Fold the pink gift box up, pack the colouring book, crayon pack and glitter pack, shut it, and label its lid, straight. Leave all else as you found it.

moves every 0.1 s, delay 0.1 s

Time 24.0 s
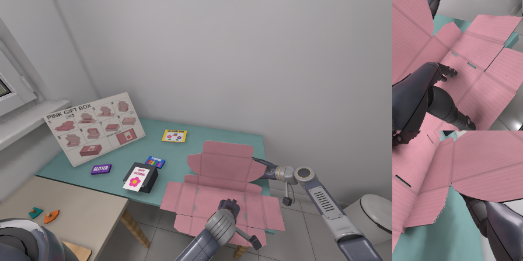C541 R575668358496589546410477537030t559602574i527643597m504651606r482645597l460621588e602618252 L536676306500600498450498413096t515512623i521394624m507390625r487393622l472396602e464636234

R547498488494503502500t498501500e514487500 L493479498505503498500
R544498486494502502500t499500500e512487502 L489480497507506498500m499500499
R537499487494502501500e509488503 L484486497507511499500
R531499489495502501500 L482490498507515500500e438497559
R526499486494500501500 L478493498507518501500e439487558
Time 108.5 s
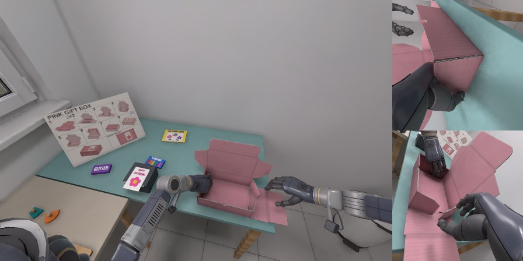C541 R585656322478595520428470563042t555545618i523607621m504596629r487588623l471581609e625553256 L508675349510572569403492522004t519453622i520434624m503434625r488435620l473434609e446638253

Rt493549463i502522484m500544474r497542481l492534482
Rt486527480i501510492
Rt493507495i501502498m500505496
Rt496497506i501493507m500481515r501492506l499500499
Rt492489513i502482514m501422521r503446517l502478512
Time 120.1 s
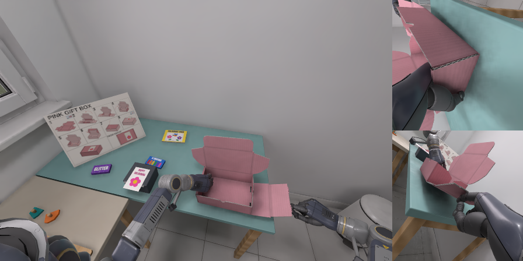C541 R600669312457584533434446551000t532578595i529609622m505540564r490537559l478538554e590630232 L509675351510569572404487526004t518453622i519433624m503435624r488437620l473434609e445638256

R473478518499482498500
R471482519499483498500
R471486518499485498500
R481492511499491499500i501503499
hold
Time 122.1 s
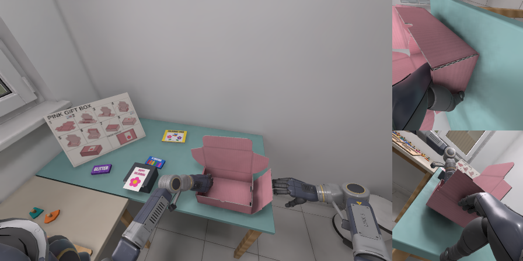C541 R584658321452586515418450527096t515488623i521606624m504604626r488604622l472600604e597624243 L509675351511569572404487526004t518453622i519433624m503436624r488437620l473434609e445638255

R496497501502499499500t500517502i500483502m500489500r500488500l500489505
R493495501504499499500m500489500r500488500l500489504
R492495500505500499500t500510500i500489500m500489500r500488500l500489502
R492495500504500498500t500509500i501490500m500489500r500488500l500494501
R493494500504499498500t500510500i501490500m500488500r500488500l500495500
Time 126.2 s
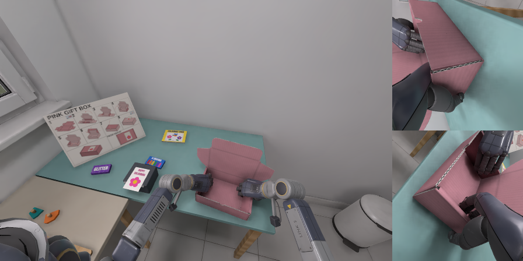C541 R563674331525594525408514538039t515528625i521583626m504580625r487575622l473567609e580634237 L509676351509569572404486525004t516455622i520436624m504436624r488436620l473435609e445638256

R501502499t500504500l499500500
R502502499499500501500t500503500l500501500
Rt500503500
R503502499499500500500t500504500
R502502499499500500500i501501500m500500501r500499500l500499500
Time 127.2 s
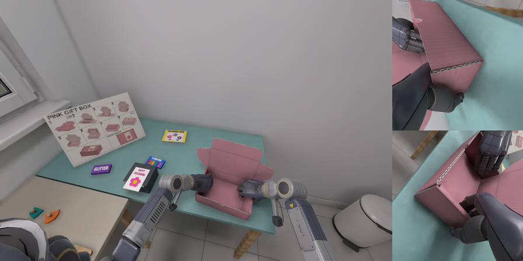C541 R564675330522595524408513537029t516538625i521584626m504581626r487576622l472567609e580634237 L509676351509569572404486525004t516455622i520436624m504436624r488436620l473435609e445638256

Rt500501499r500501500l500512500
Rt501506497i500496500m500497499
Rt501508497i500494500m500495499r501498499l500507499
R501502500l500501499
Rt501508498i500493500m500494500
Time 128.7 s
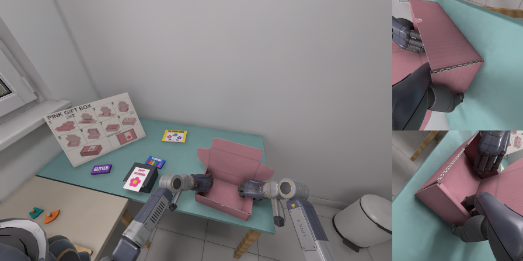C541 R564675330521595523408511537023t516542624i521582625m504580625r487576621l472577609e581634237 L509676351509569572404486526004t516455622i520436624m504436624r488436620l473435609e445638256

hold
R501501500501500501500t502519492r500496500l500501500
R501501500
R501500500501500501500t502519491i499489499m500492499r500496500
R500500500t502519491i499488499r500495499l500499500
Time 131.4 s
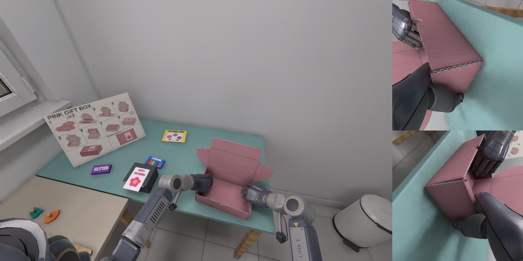C541 R566675330523583552407502537004t516551623i522570625m504570625r488570621l473571609e556639226 L509676351509569572404486525004t516455622i520436624m504436624r488436620l473435609e445638256

R500511501511498496500t499526485i499491497m500493497
R502516500508498497500t500531482i499491497r500497500l500501500
R503519500t500531482r500499500
hold
Rr500499500
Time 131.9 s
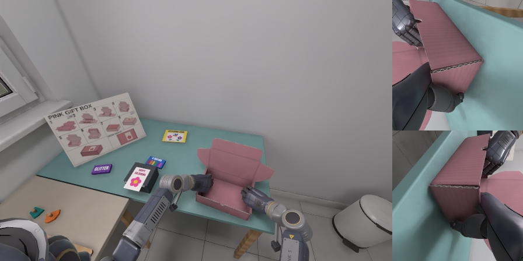C541 R566675331528572563408501539004t519549624i521568624m504568624r488569622l473571609e541637226 L510676351509569572404486525004t516455622i520436624m504436624r488436620l473435609e446638257

R502519501505498502500l500499500
R502519501
hold
hold
R502511501506499505500 L501505502499505496500
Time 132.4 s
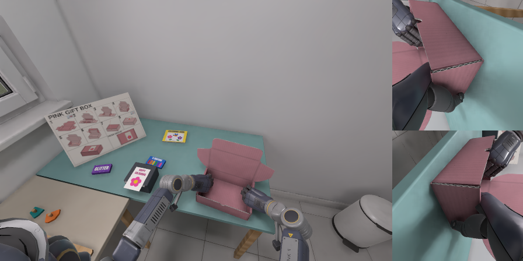C541 R567675331529572563407506537004t519550623i521568624m504568624r488569622l473570609e542637226 L510676351509569572404486525004t516455622i520436624m504436624r488436620l473435609e446638257

R503504503l500501500 L499501505498507492500
R504500510507497505500 L498497508498506491500
R506497518508494503500 L498495511500505491500t502473485
R507498525507491500500t501529483r500498499 L499495515501502492500
R508501528505490500500r500497499l500499500 L501497518501498495500
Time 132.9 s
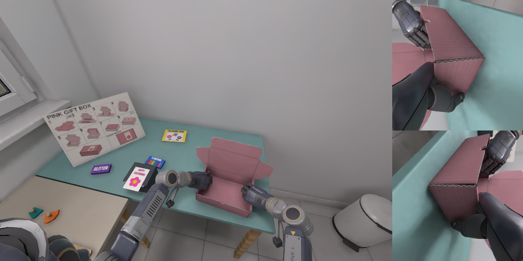C541 R567673334526572564407501536004t518550623i521568624m504569624r487570622l473571609e549638225 L509674352518571568405496530004t518455622i520436624m504436624r488436620l473435609e444637259

R509502528504490501500t502529483e571491516 L502498519501496496500
R509502527503491501500m501494498r500496499 L502499519501495497500
R507502518r500497499 L501499513t501474485
Rl500501500 Lt501473485i500512496m500508497l500501500
hold
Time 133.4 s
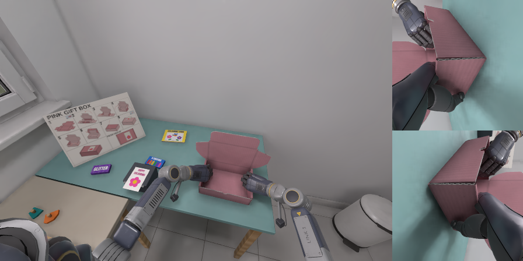C541 R569673347519571567403501525004t519550623i521569624m504569624r487569621l473570609e579635232 L510673361514570570402498521004t517455622i520436624m504435624r488435621l473435609e442636266

Rr501496499
Rt501522488i499492498m500495498r501497499 L498499501501501498500t501479490i500509497m500506498
R501502500t500508497i500497500m500498500r500499500 L498499501t500493497i500503499m500502499r500501500
Rt500499500i500501500m500501500r499501500 L498498501t500501500i500499500m500499500r500499500l500499500
R501501500t500498500i500502500m500502500r499502500l500502500 L498497501t500502500i500498500m500498500r500498500l500497500
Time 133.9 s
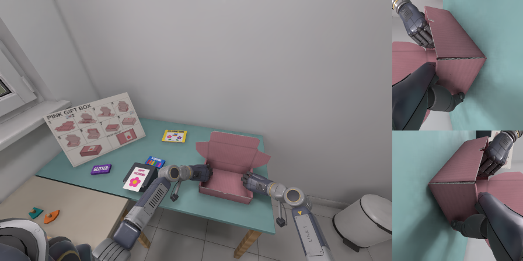C541 R569673347518571568403501525006t519549624i521570625m504570625r487570621l473571609e579635233 L510673361515570570402499522006t517455623i520435624m504435625r488435621l473435609e442636266

R502500500t500497500i500503500m500503500r500503500l500504500 L498496501t500503500i500497500m500497500r500496500l500496500
R501499499t500496500i500504500m500504500r500504500l500505500 L499496500t500504500i500497500m500496500r500496500l500495500
R500496498t498478501i500513500m500512500r500511500l500511500 L500494498t499520501i500487501m500488500r500489500l500490500
R499489496t497475501i500512501m500510501r500509500l500506500 L499485495t498520501i500485500r500491500l500492500
R498482494501499500500t497479501i500506501m500505501r501504500l499502500 L498475491499500500500t498516501i501491500m500495500r500496500
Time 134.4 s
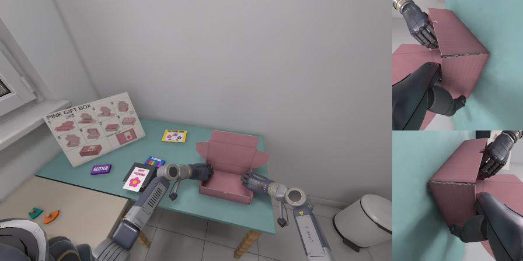C541 R570671347517570569403500524029t518536624i521580625m504580625r487579622l473581609e579635232 L509671361516569570403500522029t517468624i520425625m504425625r488425621l473426609e442636265

R498479492t498489500i500498500m500498500r501497500l499496500 L496470490495498500500t499508500i501500500m500502500r500502500l499499500
R498478491i500495500m500495500r500494500l500496500 L494471489489496499500i500506501m500504501
R499477488i500494500m500494500r500495500l500497500 L491473488482494499500t500502500i500507500m500503500
R500476484i500494500m500495500 L487476487477492499500i500504500
R500477479i500495500 L481480485477490499500i500502500
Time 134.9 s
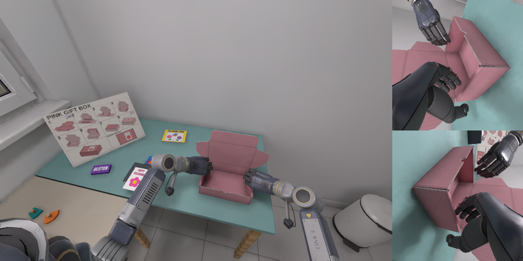C541 R569660342516569570403500523043t515520625i521578625m504577625r488576622l473577609e577636229 L506656355512582556401505515040t515480624i521425625m504425625r488425621l472423609e441635266

R502479475 L474485481478489499500
R504483471m500499500 L466490477480487500500
R506487469 L460493474483485501500
R507490467 L457495473484484501500
R508492466 L457496473483484501500
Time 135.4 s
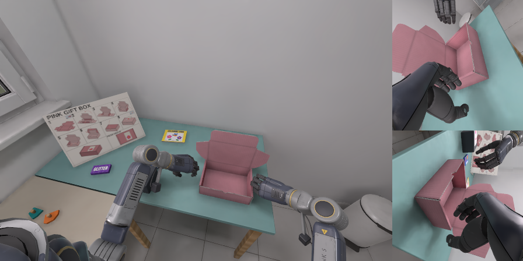C541 R571650327516569570403500523040t515520625i521574625m504574625r488575622l472577609e562638224 L488650342504597524401506488040t515480624i521426625m504426625r488425621l472423609e440635266

R509493466 L457496473483484500500
R508494469e473497505 L460497475484485500500
R505497480e488498501 L475498484490491501500
R501500492e498500499
hold
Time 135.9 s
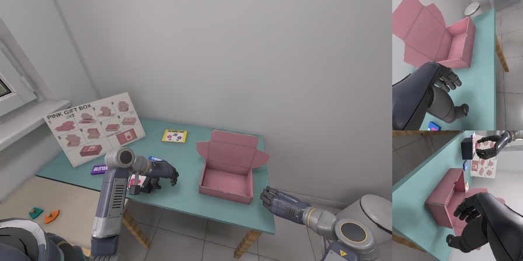C541 R575647314516569570403500523040t515520625i521574625m504574625r488575622l472577609e543638227 L470649330500600500406501465040t515480624i521426625m504426625r488425621l472423609e441637259

hold
L500500499
hold
R500499498 L499500498
R500499497 L499500497
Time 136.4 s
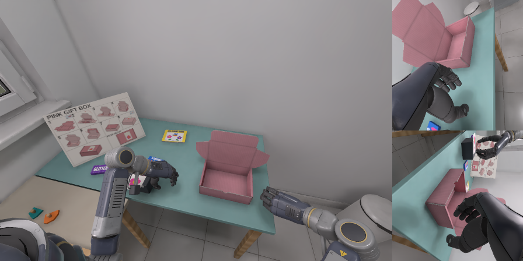C541 R575647313516569570403500523040t515520625i521574625m504574625r488575622l472577609e543638227 L470649330500600500406500465040t515480624i521426625m504426625r488425621l472423609e440637259

R500499498
hold
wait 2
R500499500
R499497502502500500500
R498494505504499500500
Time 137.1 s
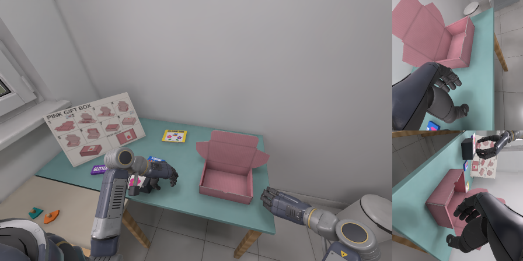C541 R575647313516569570403500523040t515520625i521574625m504574625r488575622l472577609e543638227 L470649329500600500406500465040t515480624i521426625m504426625r488425621l472423609e441637259

R497491508505498500500
R496488511507497501500
R495485514509497501500
R493481516510496501500
R490478517511496502500
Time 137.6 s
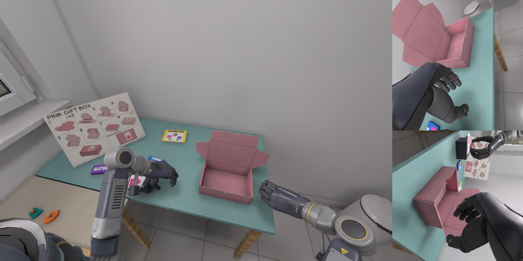C541 R573641319513562578402497519040t515520625i521574625m504574625r488575622l472577609e547638226 L470649330500600500406500465040t515480624i521426625m504426625r488425621l472423609e441637259

R488476517513495503500
R486475517513495505500
R484474516513495506500e522499495
R482473514513494508500e526498493
R482474511512494510500e527498493
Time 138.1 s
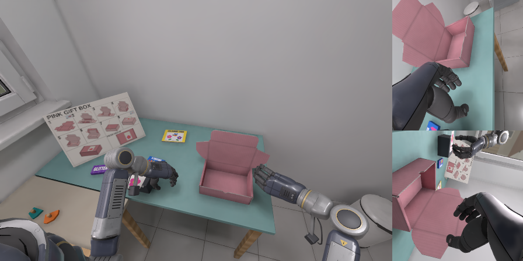C541 R565627329501543590401487508040t515520625i521574625m504574625r488575622l472577609e558638224 L470649329500600500406500465040t515480624i521426625m504426625r488425621l472423609e441637259

R480475509510494511500e528497494
R481478507508495513500e529495492
R482482505505496515500e530492491
R485486504502498517500e531490490
R488490504499501520500e531489489
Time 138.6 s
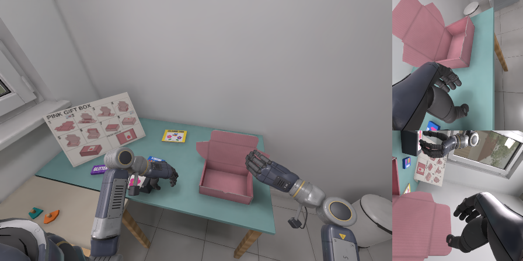C541 R555614335485527595407464495040t515520625i521574625m504574625r488575622l472577609e574636220 L470649329500600500406500465040t515480624i521426625m504426625r488425621l472423609e441637259

R493494505495504522500e529488489
R497498505492507523500e525488489
R501503505489511523500e521488489
R504511504485513523500e519488489
R506520502482514522500e517488490
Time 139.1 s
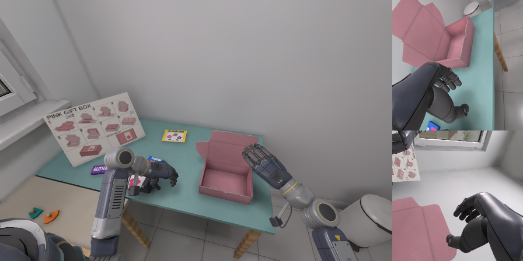C541 R551613338483531593429430510040t515520625i521574625m504574625r488575622l472577609e589629214 L470649329500600500406500465040t515480624i521426625m504426625r488425621l472423609e441637259

R508529499480515520500e514489491
R509535498480517516500e511491493
R507538498481518509500e505496498
R503541497481517500500e497503503
R498539496481513492500e492508507
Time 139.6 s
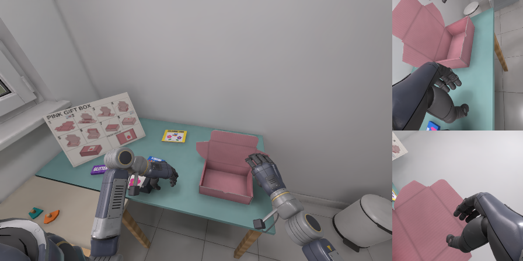C541 R556630338495559580463424554040t515520625i521574625m504574625r488575622l472577609e595624210 L470649330500600500406500465040t515480624i521426625m504426625r488425621l472423609e440637259

R495535493482508488500e490508509
R496531490482502487500e492506507
R503528486482498486500e496503504
R512525483483495487500e503499501
R520519481485494488500e509495497
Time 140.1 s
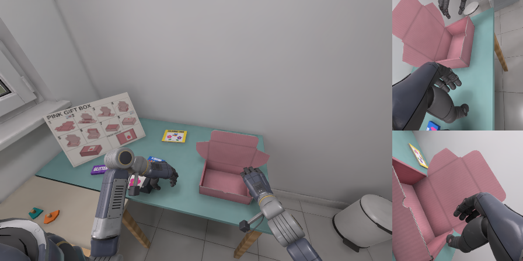C541 R556650333518581556459455579040t515520625i521574625m504574625r488575622l472577609e591628213 L470649329500600500406500465040t515480624i521426625m504426625r488425621l472423609e441637259

R524513481487492490500e513491495
R525508481489491492500e514489494
R523504482490490493500e513489493
R519500483492489494500e512489494
R515497484494489496500e512489494
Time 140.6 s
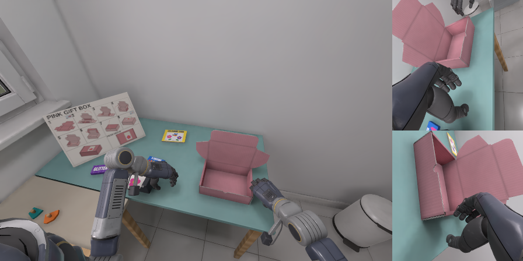C541 R569657322527588539441483579040t515520625i521574625m504574625r488575622l472577609e597623210 L470649330500600500406500465040t515480624i521426625m504426625r488425621l472423609e440637259

R512495485495488497500e511489494
R510493485496487497500e510489495
R508491486497487498500e510489495
R505490488499487499500e509490496
R503489490500488499500e508491496
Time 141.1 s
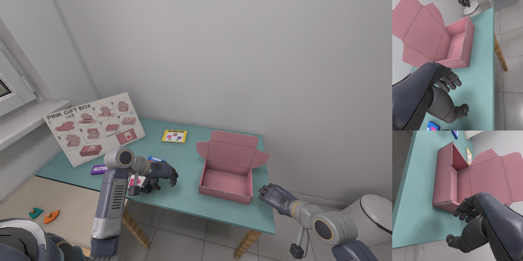C541 R575655314523590537423494564040t515520625i521574625m504574625r488575622l472577609e603617206 L470649330500600500406500465040t515480624i521426625m504426625r488425621l472423609e440637259

R502488490501488499500e507491496
R501487491501489499500e507491496
R500488492502490500500e506492497
R499489493502490500500e505493497
R499489494502492500500e504494498
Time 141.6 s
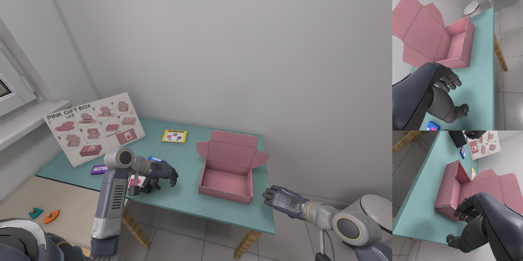C541 R576648310516589543411494546040t515520625i521574625m504574625r488575622l472577609e607612204 L470649330500600500406500465040t515480624i521426625m504426625r488425621l472423609e440637259

R499490495502493500500e504494498
R499491496502494501500e504496499
R499493497502495501500e503497499
R499495498502496500500
R500497498
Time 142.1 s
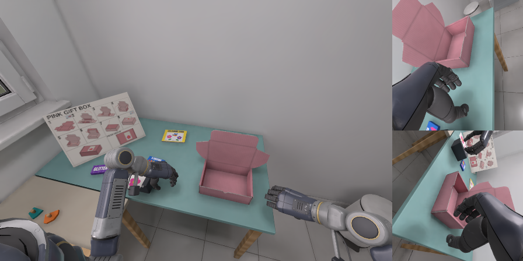C541 R575643308509587548406491533040t515520625i521574625m504574625r488575622l472577609e609609202 L470649330500600500406500465040t515480624i521426625m504426625r488425621l472423609e440637259

R500498498
hold
hold
hold
B504500498
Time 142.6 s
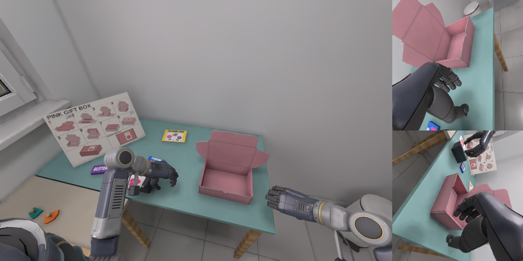C541 R575642307508587549406491532040t515520625i521574625m504574625r488575622l472577609e609609202 L470649330500600500406500465040t515480624i521426625m504426625r488425621l472423609e440637259

B514500494
B528499489
B540499485
B547499482
B547499482
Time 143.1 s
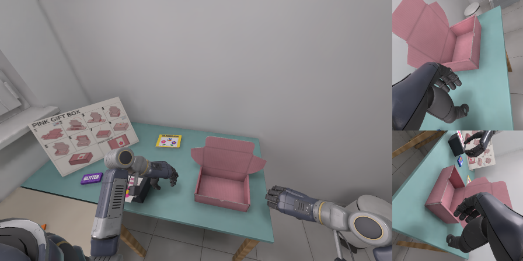C541 R575642308509586550406491532040t515520625i521574625m504574625r488575622l472577609e609609201 L470648330500600500406500465040t515480624i521426625m504426625r488425621l472423609e440637257

B540499485
B528499490
B513500495
hold
hold
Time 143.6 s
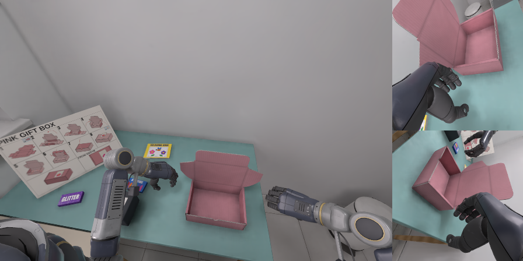C541 R575643306508587549406491532040t515520625i521574625m504574625r488575622l472577609e608608200 L470649328500600500406500465040t515480624i521426625m504426625r488425621l472423609e440637257

hold
hold
hold
hold
hold
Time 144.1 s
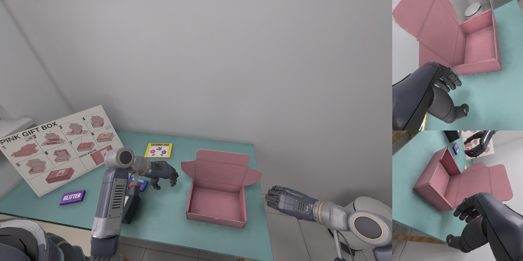C541 R575643307508587549406491532040t515520625i521574625m504574625r488575622l472577609e609609202 L470649330500600500406500465040t515480624i521426625m504426625r488425621l472423609e440637259

hold
hold
hold
Lt500505501i500493500m500498500
Lt499521501i500476498m500485500r499492501l500498500
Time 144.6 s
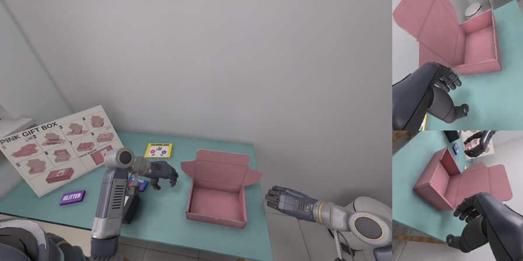C541 R575642308508587549406491532040t515520625i521574625m504574625r488575622l472577609e609609202 L470649330500600500406500465040t515480624i521426625m504426625r488425621l472423609e440637259

Lt498538495i500463492m500465495r499477499l499487498
Lt500545485i500459485m500458489r499457490l498473492
Lt500535482i500468484m500464486r501459486l497461480
Lr501473488l498469480
Lt500507493m500488493r501487492l500483486
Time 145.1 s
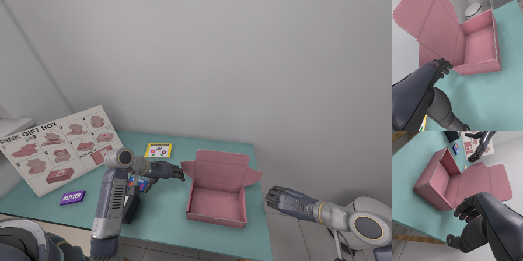C541 R575642308508587549406491532040t515520625i521574625m504574625r488575622l472577609e609609202 L470649330500600500406500465096t515533611i521375610m504378613r487380611l470388596e440637259

Lr500492495l500492492
L498500499t501498502i500502502m500502502r500501502l502501501
L486499501506493498500t500491508i500510509m500506505l502504504
L470498504513485495500t500490508r500505504l502505505
L462497506515481494500t500496503i500506504m500505504r500506504l500503503
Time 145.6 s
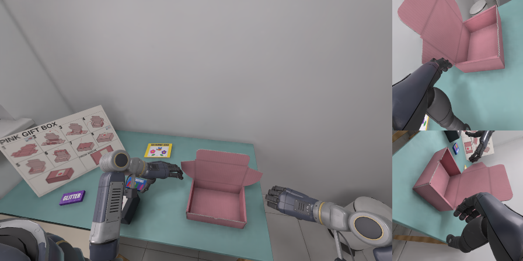C541 R575642307508587549406491532040t515520625i521574625m504574625r488575622l472577609e609609202 L466648330502600506409504459096t515531612i521376613m504375613r488374609l472382591e442637256

L463497509514479495500t500499501i500503502m500505504r500505504
L471499519510478496500
L481500531505478496500t500499501l500499499
L492500544498477496500
L500500554493476496500t500495502i500504502m500503501
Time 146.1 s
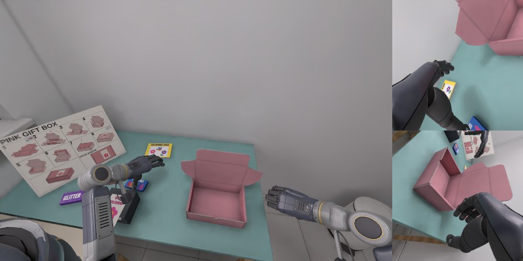C541 R575642308508587549406491532040t515520625i521574625m504574625r488575622l472577609e609609202 L451648343504597525434521428096t515527615i521381616m504380617r488380613l472385594e449639248

L501501558492477497500t500499500i500501500m500501500
L497502559492479497500i500499499m500499500
L491503558493481498500
L485505557495483499500
L485508556495484499500
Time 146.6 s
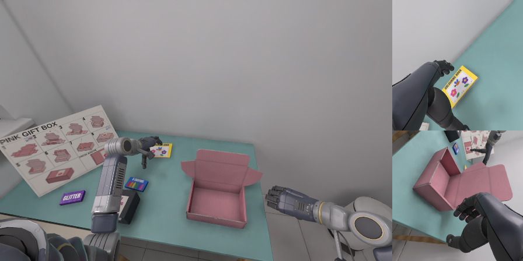C541 R575642307509587549406491532040t515520625i521574625m504574625r488575622l472577609e609609202 L448650373502599511468511406096t515526615i521381616m504380618r488380613l472385594e436633270

L488511555495484498500
L496517552495483497500e499472543
L503522546496484497500
L504527530498489498500
L503530513500495499500
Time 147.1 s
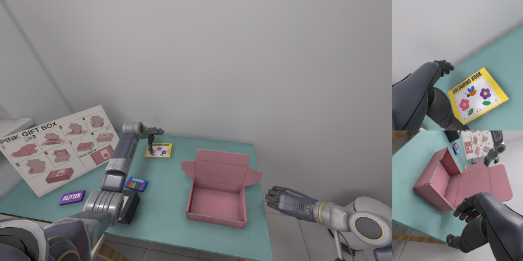C541 R575642307509587549406491532040t515520625i521574625m504574625r488575622l472577609e609609201 L444659400505600502496502400096t515526615i521381616m504380618r488380613l472385594e434619294

L501522502
hold
L501500499500500500500
hold
L500500500
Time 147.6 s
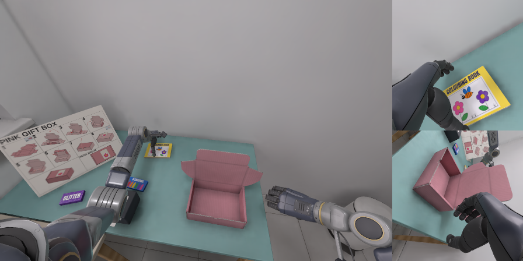C541 R575642307509587549406491532040t515520625i521574625m504574625r488575622l472577609e609609202 L445666402505600502499502400096t515526615i521381616m504380618r488380613l472385594e436617297

L500507501499500500500
L502515502498500500500
L502519502498500500500
L502519501498500500500
L501517500
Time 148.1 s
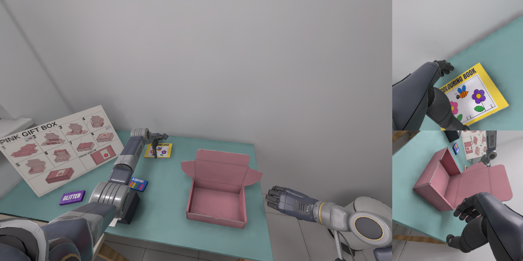C541 R575642307509587549406491532040t515520625i521574625m504574625r488575622l472577609e609608202 L446673403505600499499499400096t515526615i521381616m504380618r488380613l472385594e438615299

L500515499
L500511497
L500505494
Lm500501500
L499502496
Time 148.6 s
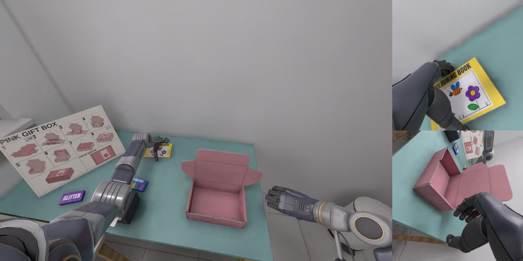C541 R575642307508587549406491532040t515520625i521574625m504574625r488575622l472577609e609609202 L446679402505600499499499400096t515526615i521381616m504377616r488380613l472385594e439615300

Lm500504501
Lm500504501
Lt500498501i500502501m500506502r500503502l500503502
Lt500495503i500505503m500506504r500505504l500505504
L500502497r500505504l499505504
Li500503503m500506504r499506503l499508506
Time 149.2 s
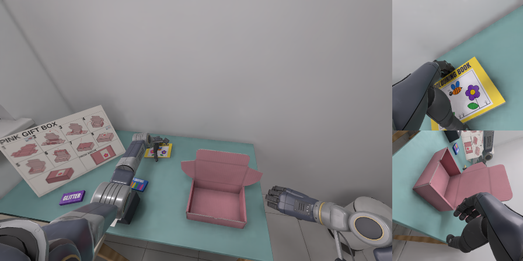C541 R575642307508587549406491532040t515520625i521574625m504574625r488575622l472577609e609609202 L446679402505600500499500400096t515523617i521384618m504380618r488383616l473391599e439616299

Lt500498501i500503502m500507504r499507504l500507505
Lt500498501i500505503m500508504r500506503l500505503
Lt500498502i500506504m500509504r500505503l500504502
Lt500497502m500509504r500507502l500502501
Lt500495503i500505503m500509504l500499500
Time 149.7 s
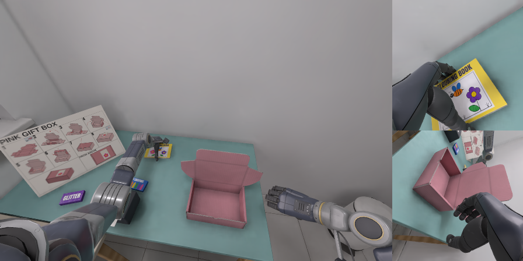C541 R575642307508587549406491532040t515520625i521574625m504574625r488575622l472577609e609609202 L446678403505600501499501400096t515519620i521390622m504382620r487390621l472400605e439616299

Lt500494503i500501500m500509504r500506501
Lm500510504r500505501l500502501
Lt500499500r500501500l500504502
Lm500511503l500505502
Ll500504502
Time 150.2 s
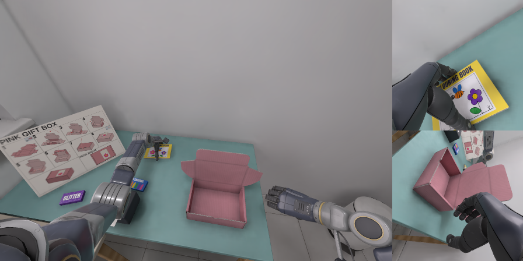C541 R575642307508587549406491532040t515520625i521574625m504574625r488575622l472577609e609609202 L446678403505600501499501400096t515518621i521393623m504384622r487395621l473403606e438616299

Ll500505502
Ll499505501
hold
Ll500506500
Lt500495502i500503501m500505501r500502501l500487495
Lt500490503i500505502m500506501
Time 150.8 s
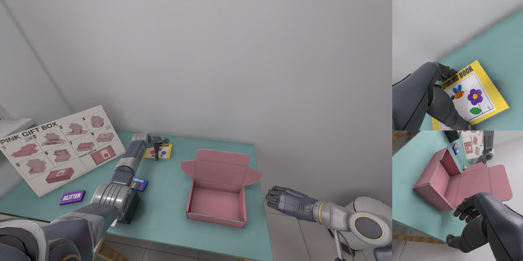C541 R575642308508587549406491532040t515520625i521574625m504574625r488575622l472577609e609609202 L446678403505600502499502400096t515518620i521393624m504386623r487395621l472413609e438616299

Lt500485504i500507502m500507501
L499506495t500484504i500508503m500509502l500496498
Lt500487503i500510503r500503501
Lt499489502r500505501
Li500512504
